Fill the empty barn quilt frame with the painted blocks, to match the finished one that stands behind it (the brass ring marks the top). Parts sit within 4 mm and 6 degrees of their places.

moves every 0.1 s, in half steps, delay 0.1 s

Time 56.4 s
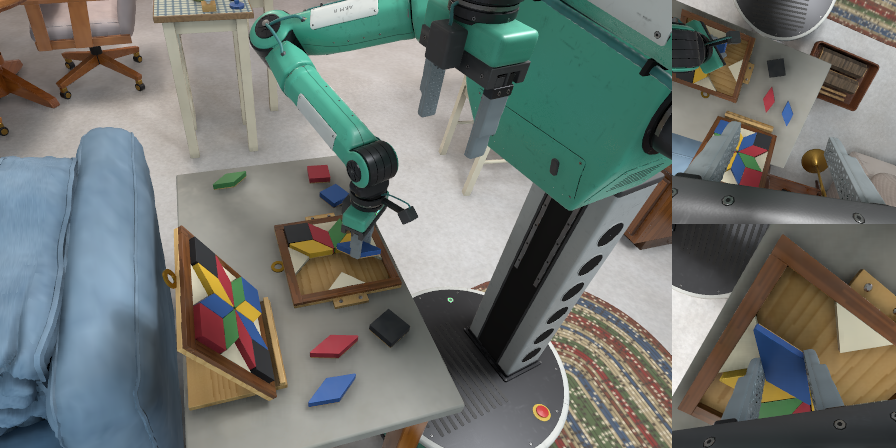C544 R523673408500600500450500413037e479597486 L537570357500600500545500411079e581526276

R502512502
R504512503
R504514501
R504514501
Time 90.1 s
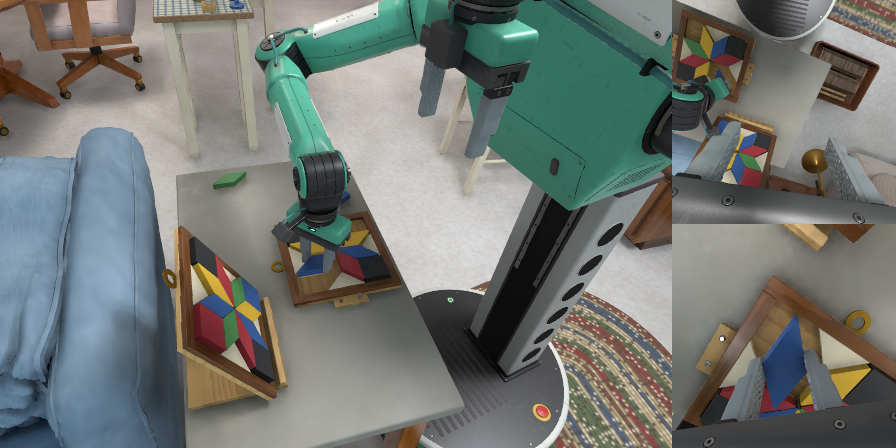C544 R500669397500600500413500550037e482604488 L537570357500600500545500411079e581526276

R496516540
R499518522
hold
R502504502
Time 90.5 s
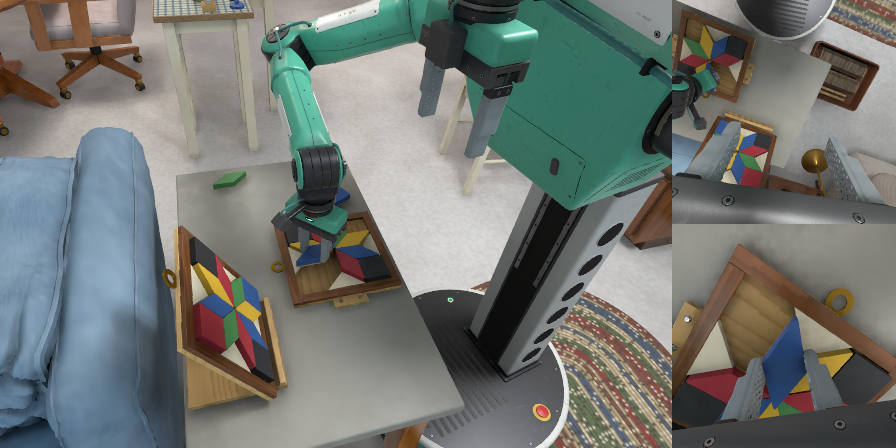C544 R499672402500600500413500550037e483604493 L537570357500600500545500411079e581526276

hold
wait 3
R502500498
R503500496
hold
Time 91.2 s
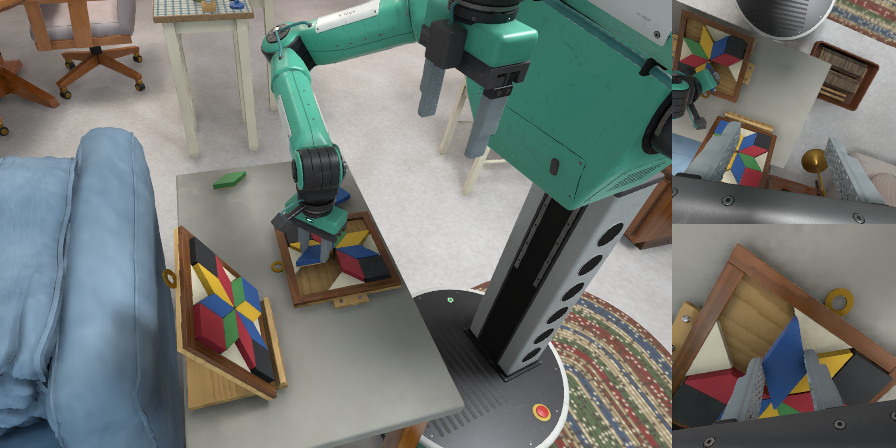C544 R499672402500600500413500550037e483604493 L537570357500600500545500411079e581526276

hold
hold
R504504499500498500500
R504506499
R504510499
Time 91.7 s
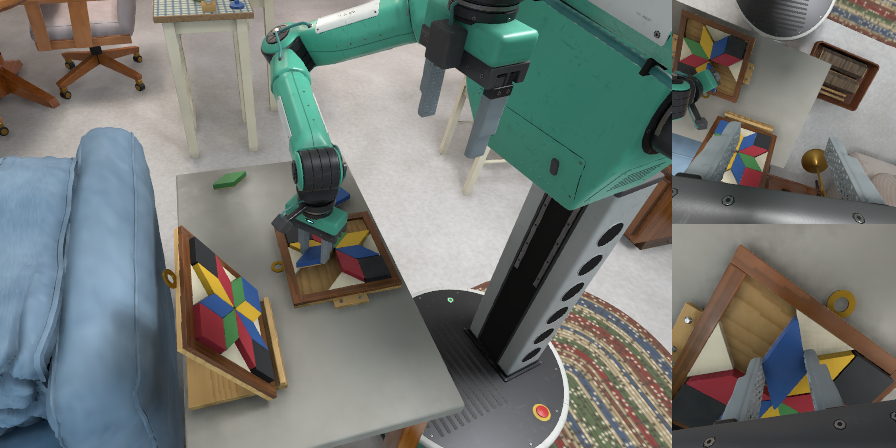C544 R499672402500600500413500549037e483605493 L537570357500600500545500411079e581526276

R504512501
R504512503
R504510503
R504512503
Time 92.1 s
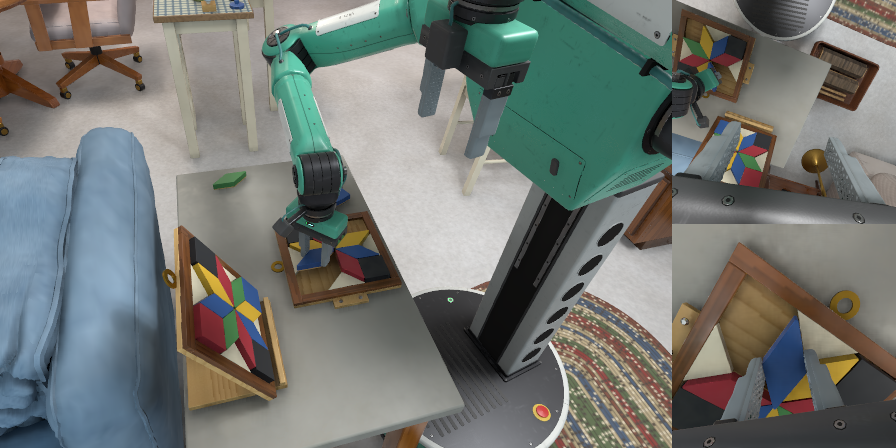C544 R499674402500600500413500549037e484606493 L537570357500600500545500411079e581526276

R502514502
R502514500
R502512500
hold
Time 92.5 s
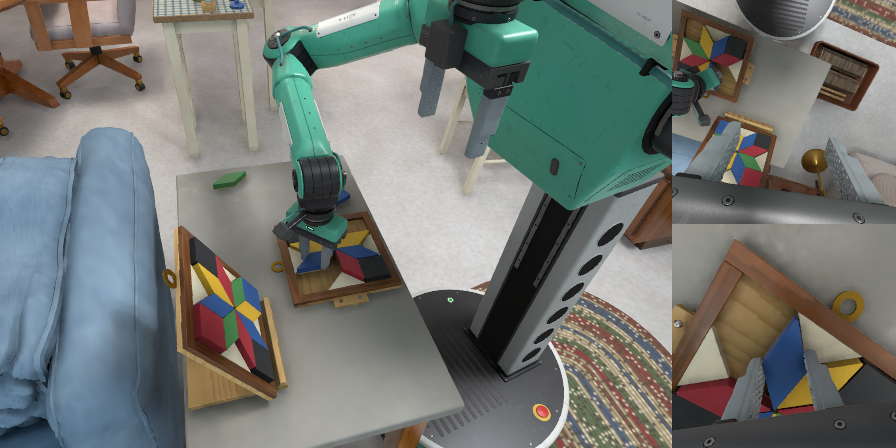C544 R499677402500600500413500549037e484607493 L537570357500600500545500411079e581526276

hold
hold
R502502502500500500510
R502502500500500500508
hold
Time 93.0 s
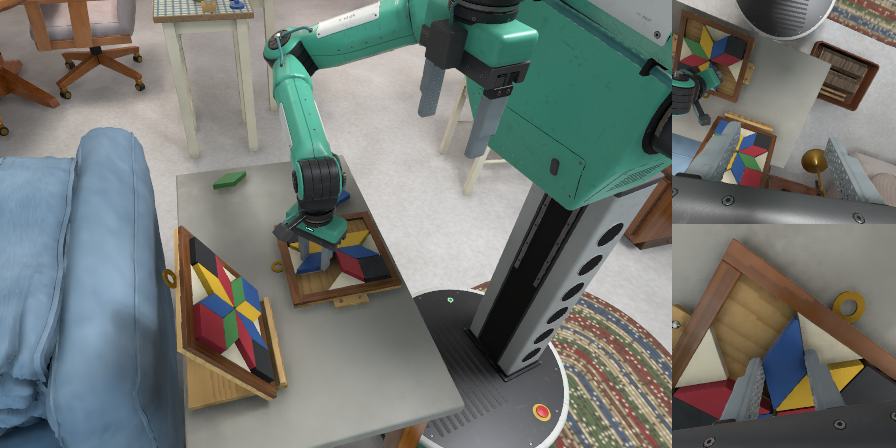C544 R499677402500600500413500549045e484607493 L537570357500600500545500411079e581526276

hold
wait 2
R502484502
R499468506
R480460527
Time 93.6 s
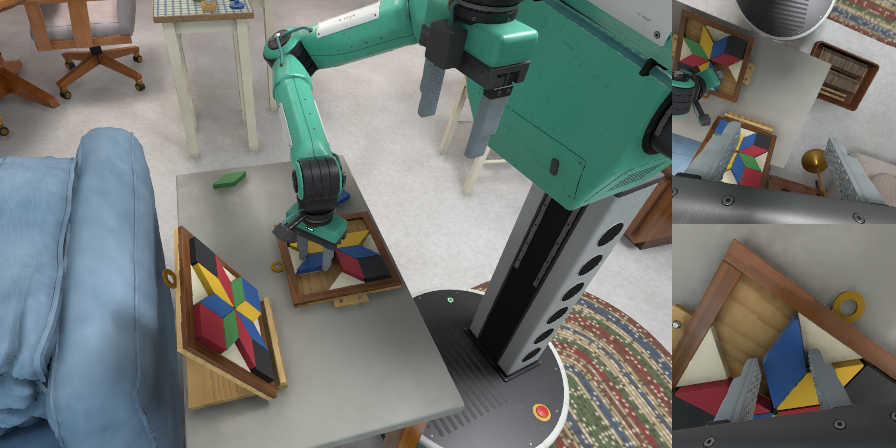C544 R499675402500600500413500549045e484605493 L537570357500600500545500411079e581526276

R458464553500500500504
R443476573e507456564
R438492582500500500504
R436500584
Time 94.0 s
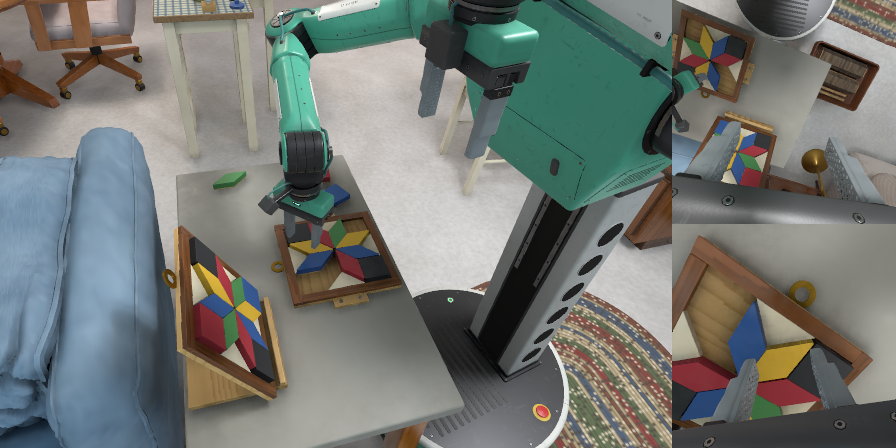C544 R489668414500600500413500549053e487596509 L537570357500600500545500411079e581526276

R434500581
R434500581
R436500582502500500500
R436502584
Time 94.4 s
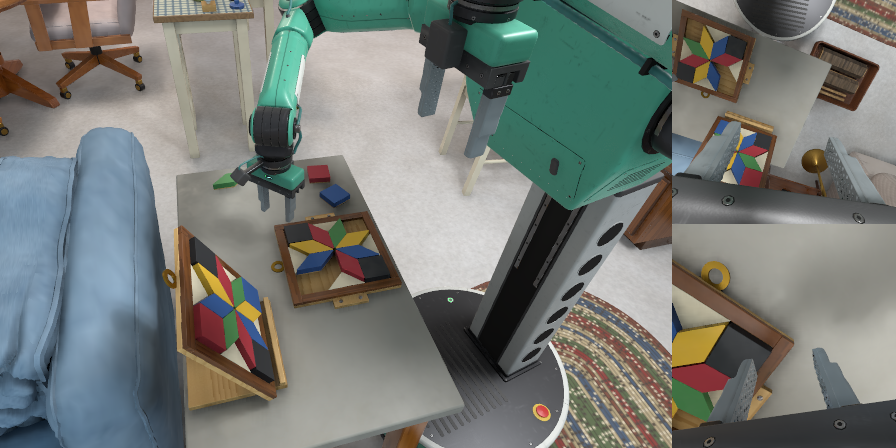C544 R474668432500600500413500549053e493589524 L537570357500600500545500411079e581526276

R436502582
R436500582
R436500582
R438502582e505488509
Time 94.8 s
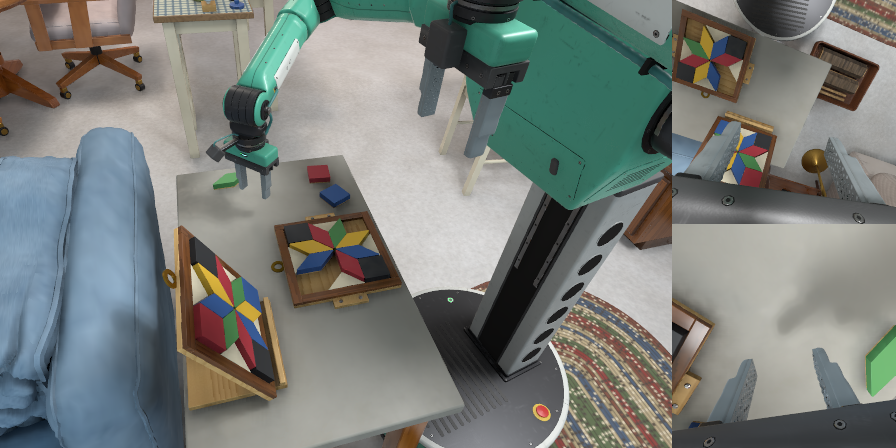C544 R459668450500600500413500549053e500584533 L537570357500600500545500411079e581526276

R440504578502498500500e500490502
R446506567
R458512553
R475516533
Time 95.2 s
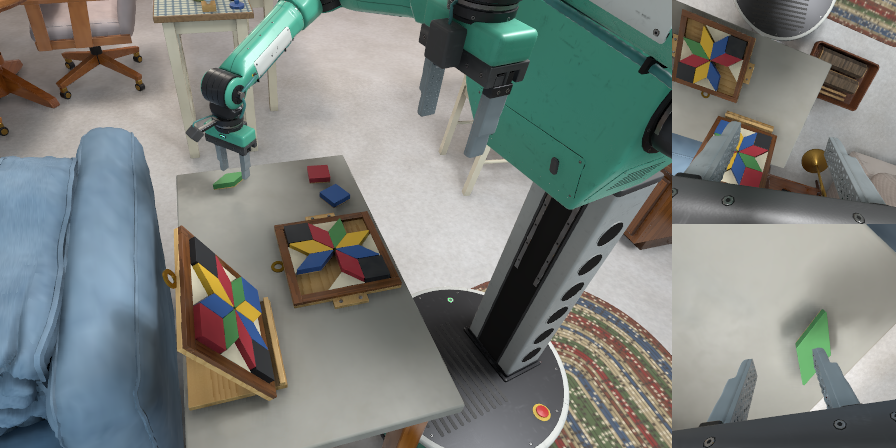C544 R446669466501600500412500548053e502582536 L537570357500600500545500411079e581526276

R492516517
R499510506
R502504500
hold
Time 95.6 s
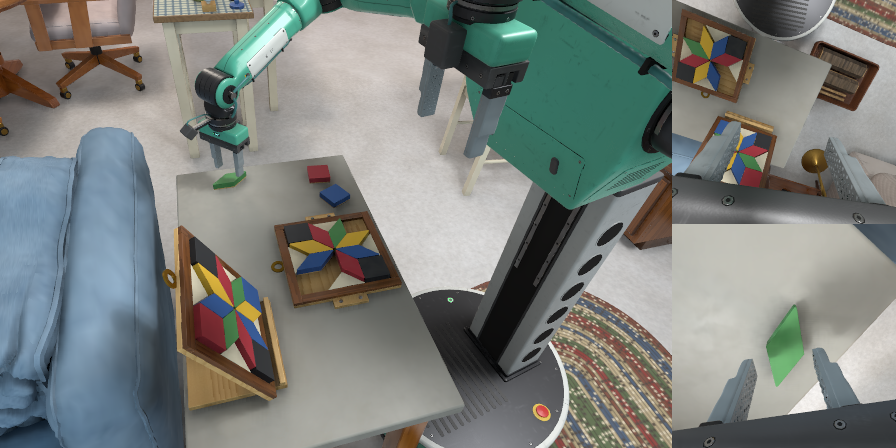C544 R443672470500600500412500548053e502582536 L537570357500600500545500411079e581526276

hold
R502510500
R502520500
R502526500
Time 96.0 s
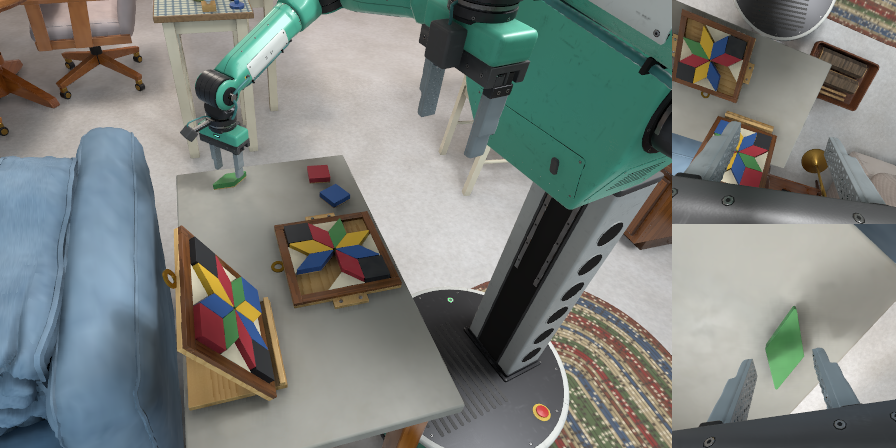C544 R443674470500600500412500548053e502583536 L537570357500600500545500411079e581526276

R502526500
R502518500
R502510500
hold
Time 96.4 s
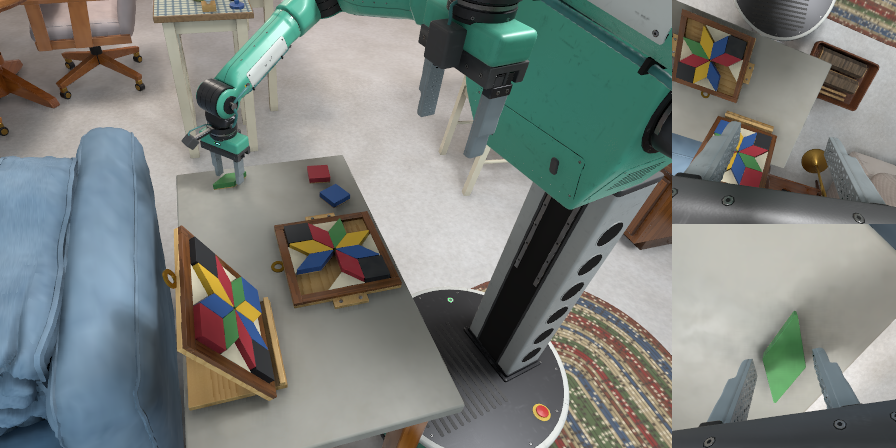C544 R443678470500600500412500548053e501585535 L537570357500600500545500411079e581526276

hold
R504500501500500500480
hold
hold
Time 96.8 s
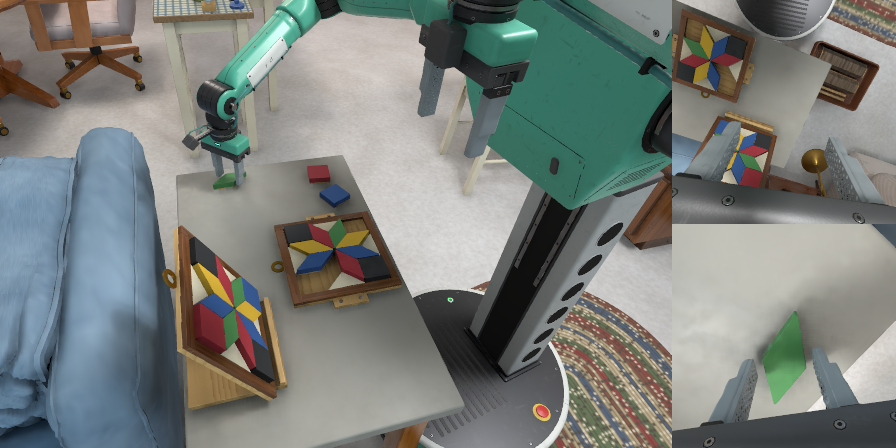C544 R443679470500600500412500548037e501585535 L537570357500600500545500411079e581526276

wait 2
R502498500500500500495
hold
R502500498
hold
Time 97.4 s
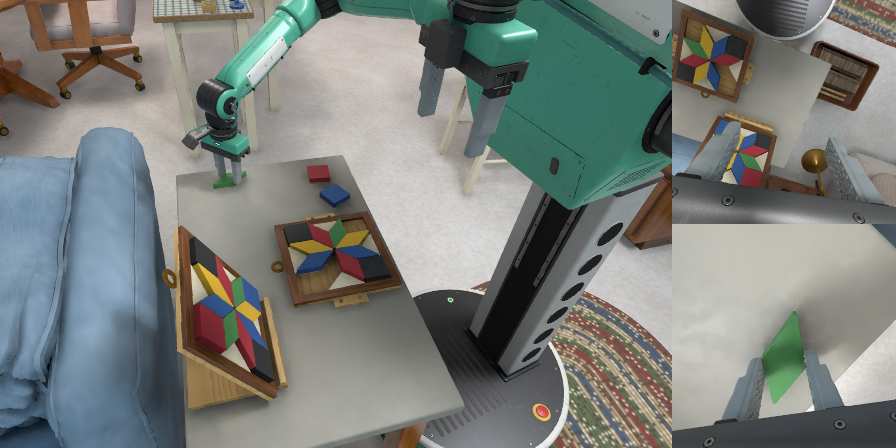C544 R443678470501600500412500548037e501585535 L537570357500600500545500411079e581526276

hold
hold
R504484501
R507466497
R521454477500494502500
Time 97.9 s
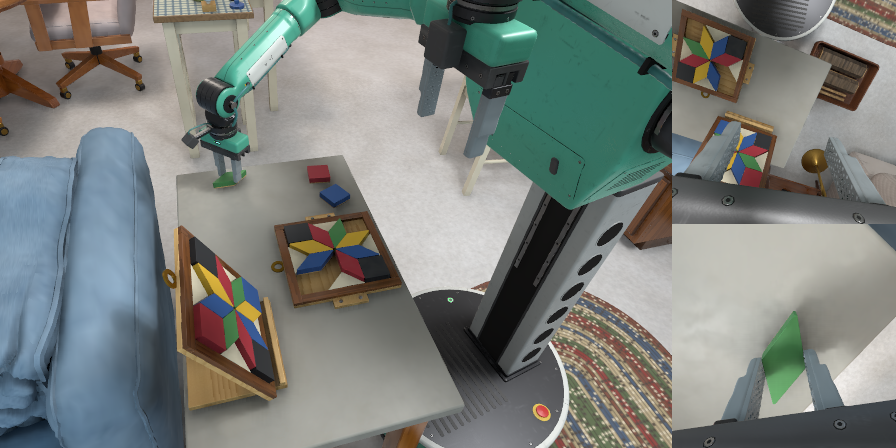C544 R443675469501600500412500548037e502583536 L537570357500600500545500411079e581526276

R541454453500488500500
R558470435500484500500
R567486425500480500500
R572496421500476500500
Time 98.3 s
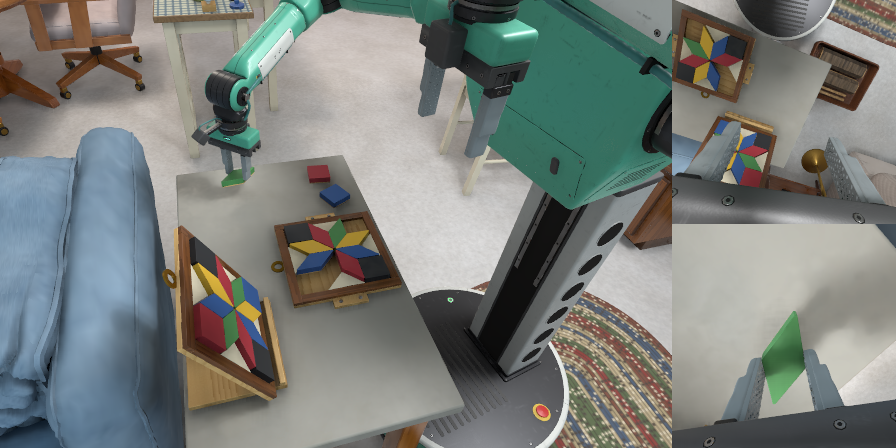C544 R455668457500600500407500537037e501583535 L537570357500600500545500411079e581526276

R572500421500476500500e462520452
R572502421500476500500
R572500421500474500500
R574500422500472498500
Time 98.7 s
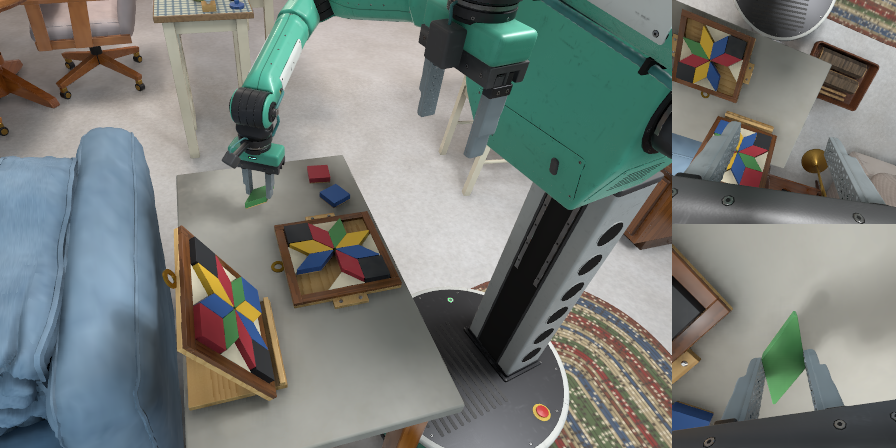C544 R470668439499600500402499518037e495587527 L537570357500600500545500411079e581526276

R572500421500472498500
R572502421500474500500
R574502422500474500500
R572500421498474500500e463528416
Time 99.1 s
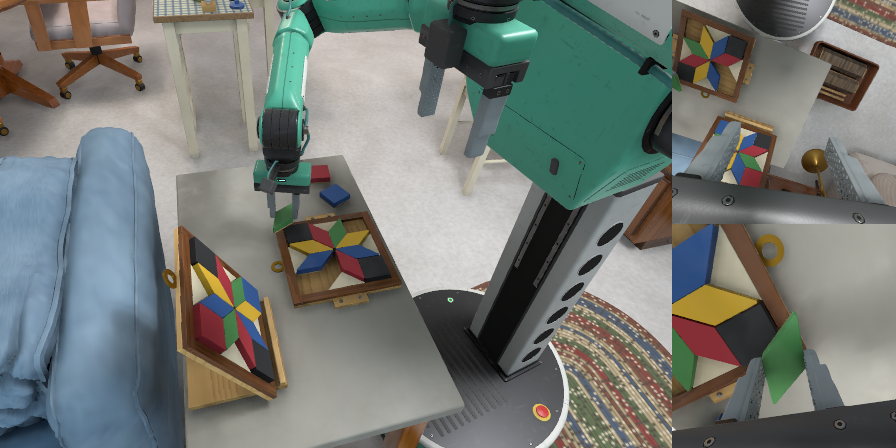C544 R485668422500600501400500498037e488594514 L537570357500600500545500411079e581526276

R572500421498476500500e464524410
R572500423500478500500
R569502427500480500500
R560506436500484500500
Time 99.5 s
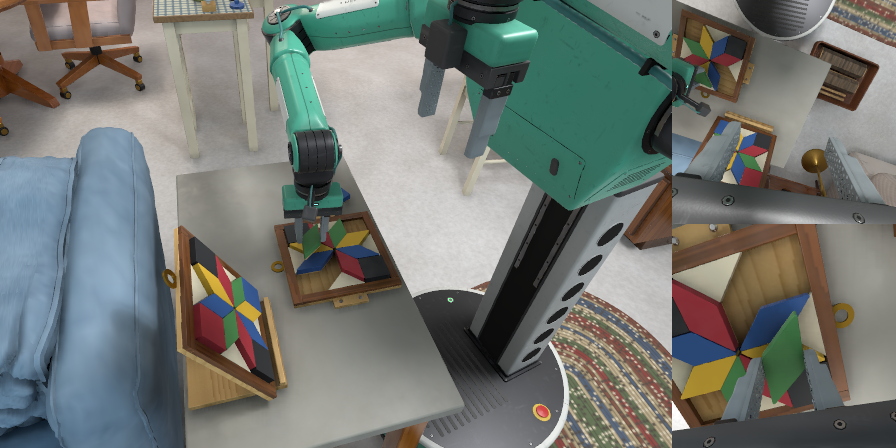C544 R501668406500600500402500480037e482599496 L537570357500600500545500411079e581526276

R548512448500488500500
R533514468500492500500
R518514484
R509510495
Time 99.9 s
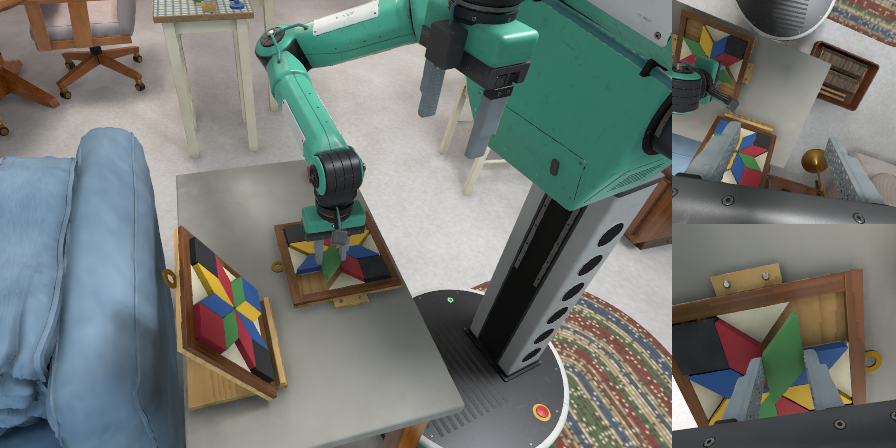C544 R508670397500600500403500474037e481604486 L537570357500600500545500411079e581526276

hold
R502502500
hold
R502502500500498500500
R502508500
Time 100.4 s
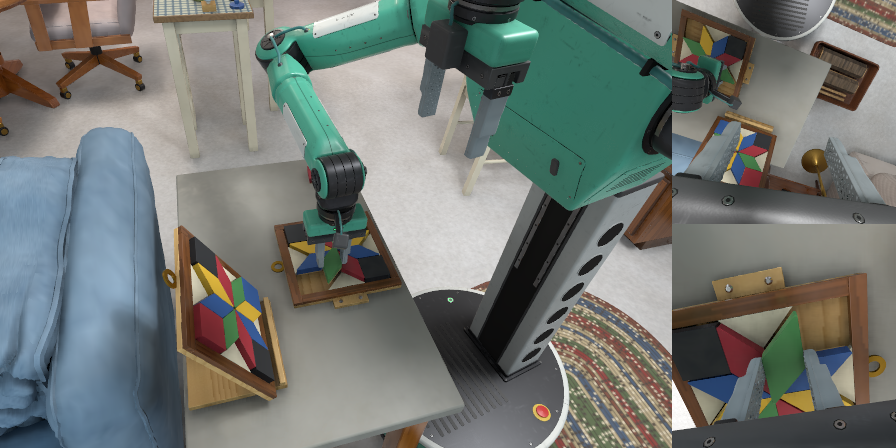C544 R508671397500600500403500474037e481604485 L537570357500600500545500411079e581526276

R502516502
R503516505
R503512508
R503510507
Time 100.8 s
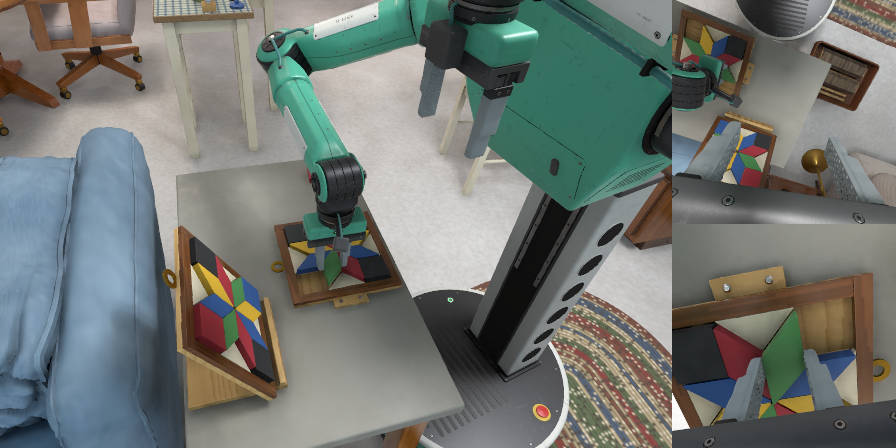C544 R508674398500600500404500474037e482605486 L537570357500600500545500411079e581526276

R504512503
R502508500
hold
hold
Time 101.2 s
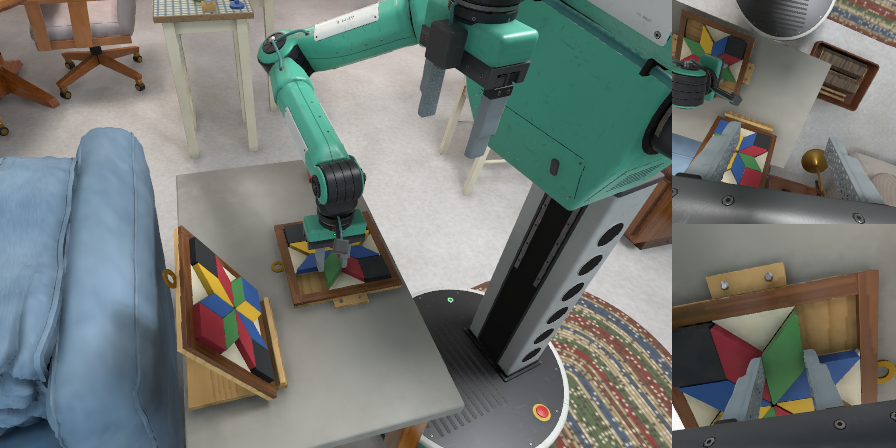C544 R508675398500600500404500474037e482606486 L537570357500600500545500411079e581526276

hold
R502502502500500500510
R502502502500500500508
hold
hold
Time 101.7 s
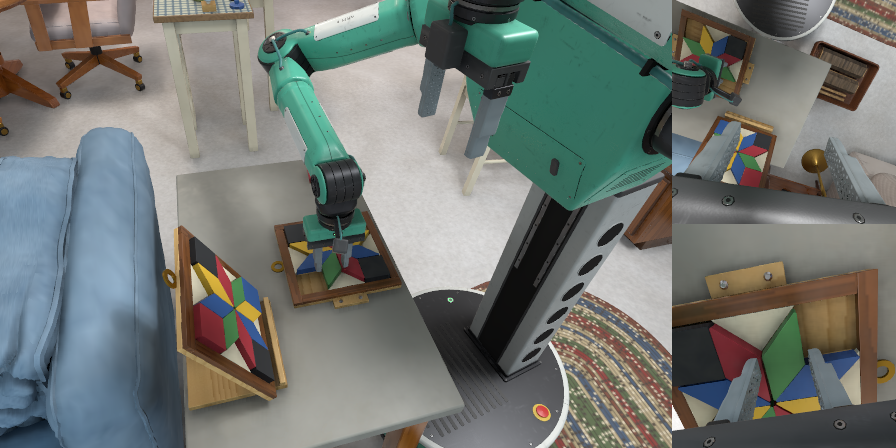C544 R508675398500600500404500474045e482606486 L537570357500600500545500411079e581526276

hold
hold
R504486501
R503470505
R503468535500494500500
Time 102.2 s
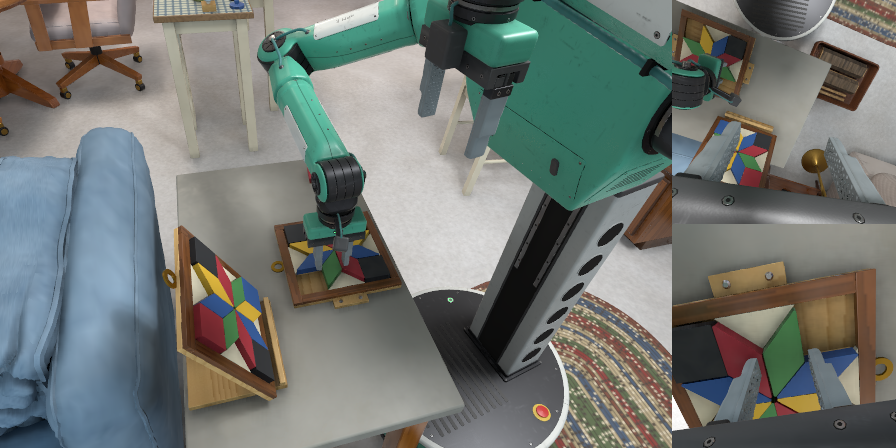C544 R508672399500600500404500474045e482604487 L537570357500600500545500411079e581526276

R505474567500488500512
R505486590500482500500
R504496600500478500512
R506500602502478500500
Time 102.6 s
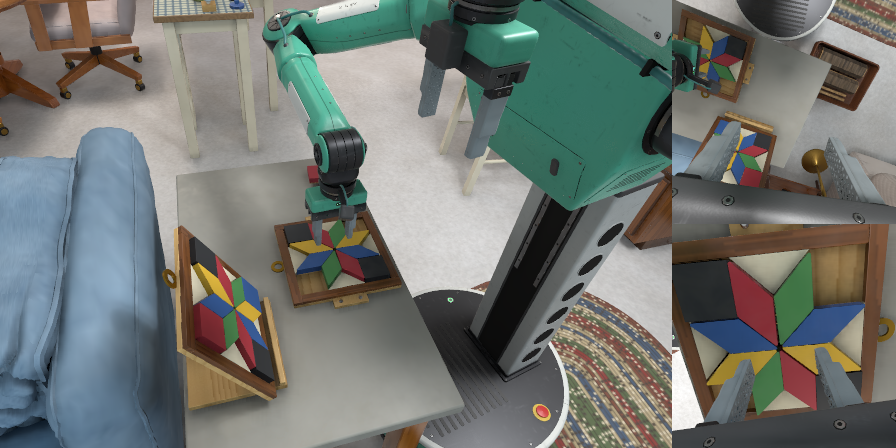C544 R508668416500600499408500461069e485598506 L537570357500600500545500411079e581526276

R506502602502476500500
R506502600502474500500e538456588
R504502602500476500500e547452583
R504504600500478500500
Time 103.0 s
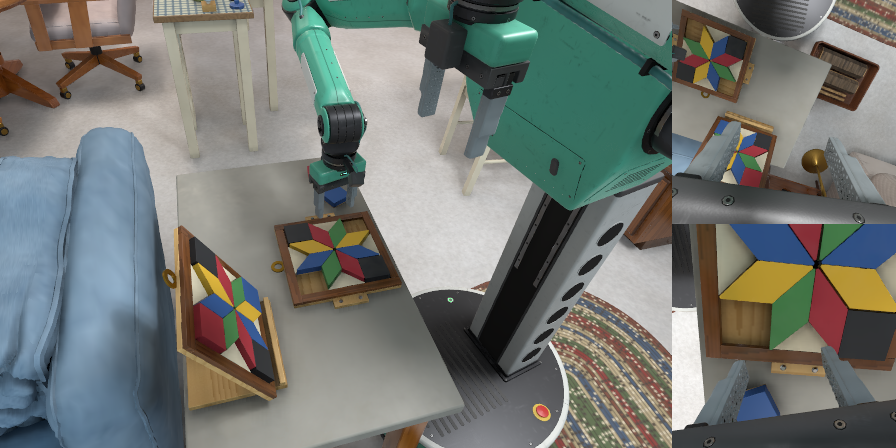C544 R509668438500600500416500445069e496588528 L537570357500600500545500411079e581526276

R507506596502478500500
R507510582502484500500
R505514565502488500500
R503518539502492500500
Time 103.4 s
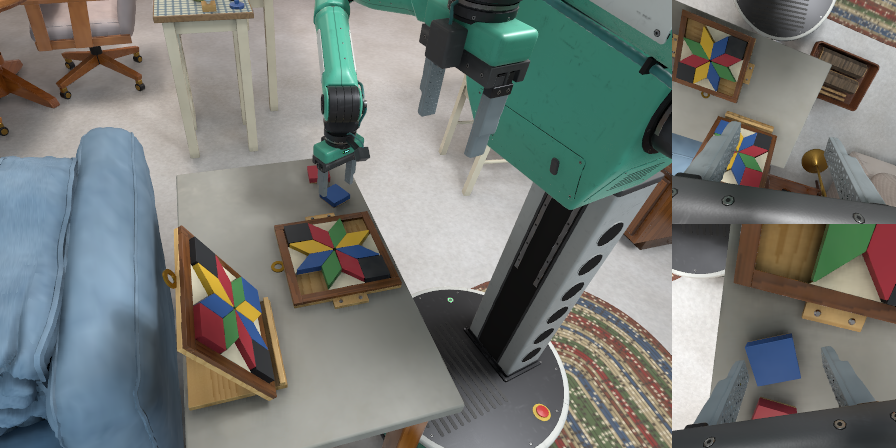C544 R510670456500600500424500435069e509580543 L537570357500600500545500411079e581526276

R501518518500496500500
R503512507
hold
hold
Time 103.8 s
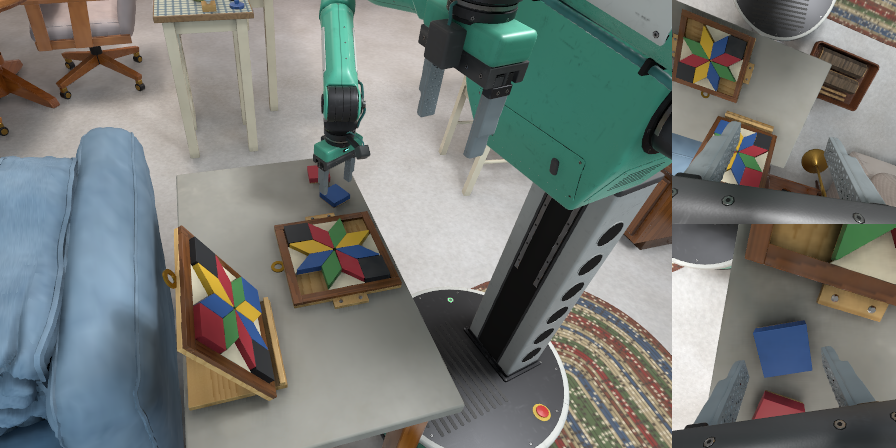C544 R510672459500600500425500433069e511579545 L537570357500600500545500411079e581526276

hold
hold
R502510498
R502520500
R502526500
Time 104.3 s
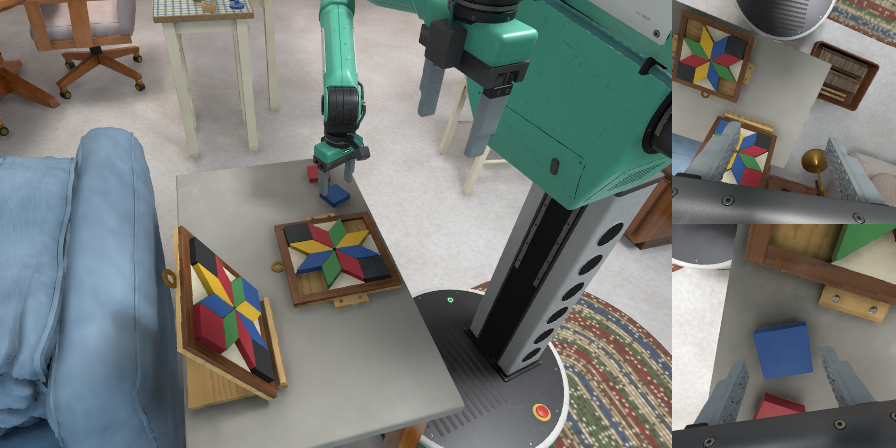C544 R510674459500600500425500434069e511580544 L537570357500600500545500411079e581526276

R502526500500502500500
R504520501
R504512501
hold
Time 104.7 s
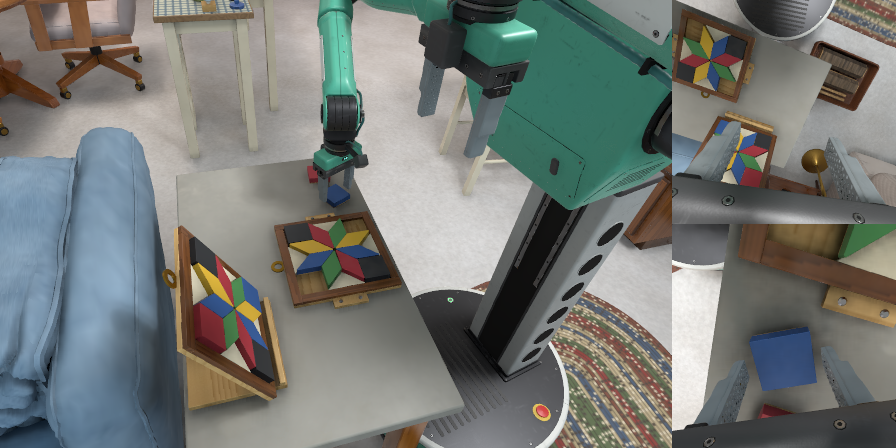C544 R510678459500600500425500434069e510582543 L537570357500600500545500411079e581526276

hold
R502502500500500500481
hold
hold
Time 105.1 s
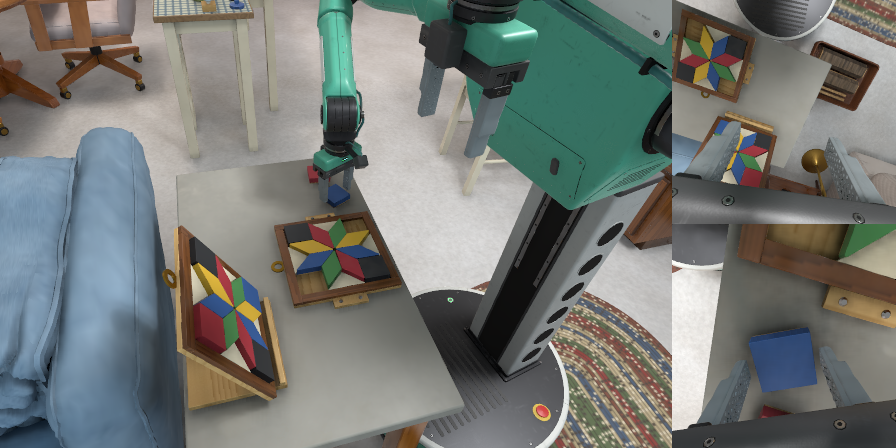C544 R510678459500600500425500434053e510582543 L537570357500600500545500411079e581526276

hold
hold
R504500499502500500495
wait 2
R502502500
